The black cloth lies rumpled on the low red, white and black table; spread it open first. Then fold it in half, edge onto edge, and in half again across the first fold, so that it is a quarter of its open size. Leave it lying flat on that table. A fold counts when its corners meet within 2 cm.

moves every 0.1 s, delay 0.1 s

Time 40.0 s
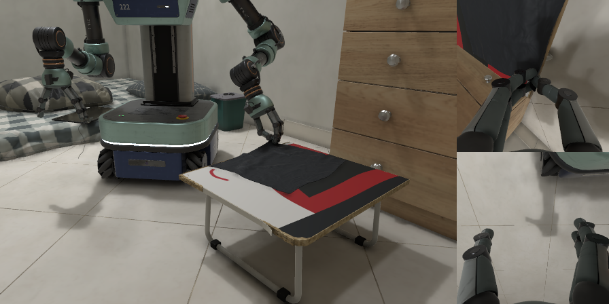C519 R361564523500600500599500489126t500425646i512574647m488574647e369532597 L535581513543584468431554549000t500505646i512498647m488499646e537508602

L516487487508504506500
L521485483510503507500
L523486482510501507500
L525486480510500506500
L525488480510499505500
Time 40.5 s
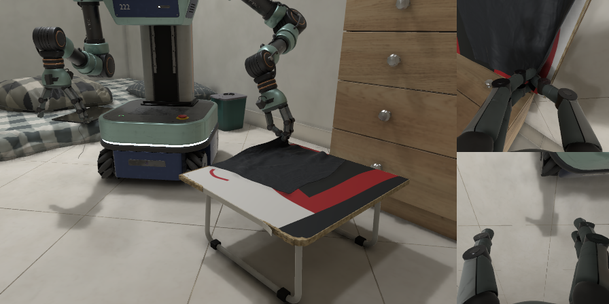C519 R361564523500600500599500489126t500425646i512574647m488574647e369532597 L544575506532592480428538559000t500505646i512498647m488499646e557489582

L524489479510498504500
L524489478511498504500
L523488479509499505500
L521487480507500506500
L522487480505500506500
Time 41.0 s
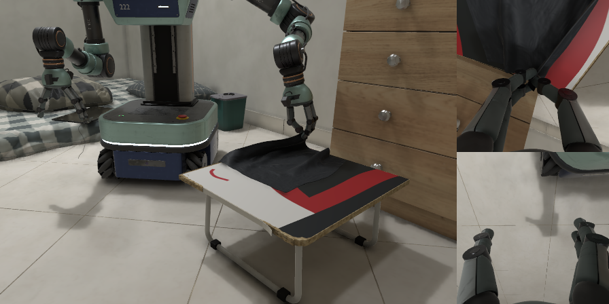C519 R361564523500600500599500489126t500425646i512574647m488574647e369532597 L557569495524597497424520562000t500505646i512498647m488499646e557491570

L521490479504499505500
L521497479504499505500
L520505479504499505500
L518511482503500504500
L516515484502500504500
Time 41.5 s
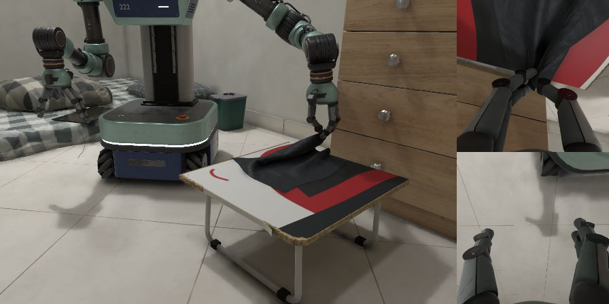C519 R361564523500600500599500489126t500425646i512574647m488574647e369532597 L567568484513599506422507562000t500504646i512498647m488499646e549500557

L514518486501500504500
L511520488499500504500
L508521492498500503500
L506520495497500502500
L503512497
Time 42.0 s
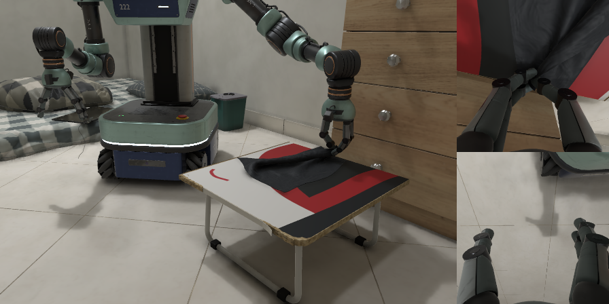C519 R361564523500600500599500489126t500425646i512574647m488574647e369532598 L573579478505600506422500562000t500504646i512498647m488499646e541504546

hold
hold
hold
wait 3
L501498500
hold
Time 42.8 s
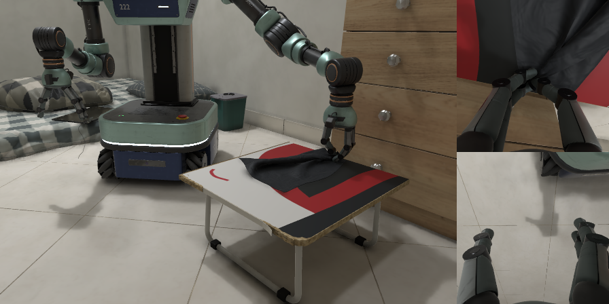C519 R361564523500600500599500489126t500425646i512574647m488574647e369532598 L574581477505600505422501562000t500504646i512499647m488499646e541504545

hold
hold
L497489503501500500500
L495480505501500499500
L494475506501500498500
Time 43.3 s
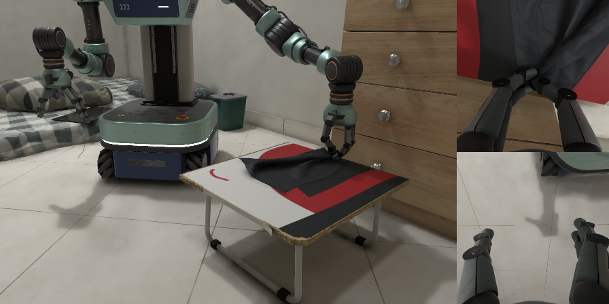C519 R361564523500600500599500489126t500425646i512574647m488574647e369532597 L573578478506600505422501562000t500504646i512498647m488499646e543503548

L491476508501500497500
L488477511501500496500
L485478514500500495500
L483480516498500495500
L481483518497500495500
